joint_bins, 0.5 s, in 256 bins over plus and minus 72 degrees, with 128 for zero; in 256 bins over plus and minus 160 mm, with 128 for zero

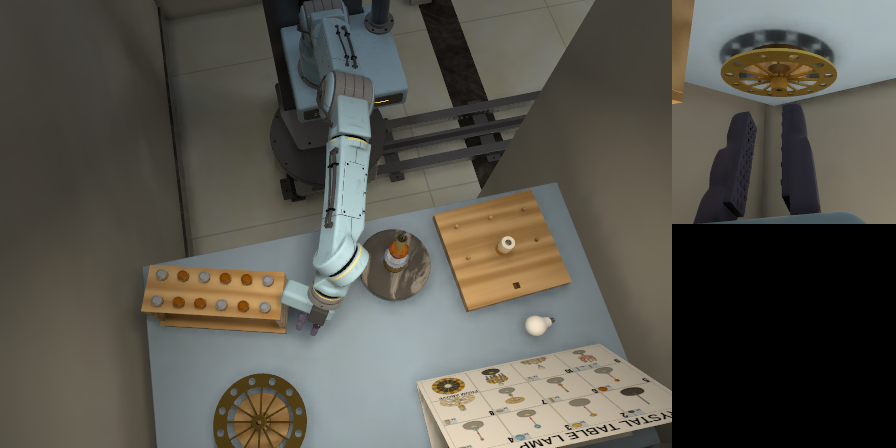R joints 1 57 -22 43 -17 59 6, 821 -178 908, 44 -40 -81, 52 84 -14, 19. Torso joints 371. Base. Camera 996 -148 1947, -35 6 -94, 21 98 -2

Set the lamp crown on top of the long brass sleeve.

135 143 142 122 115 66 78 67 128 128 128 128
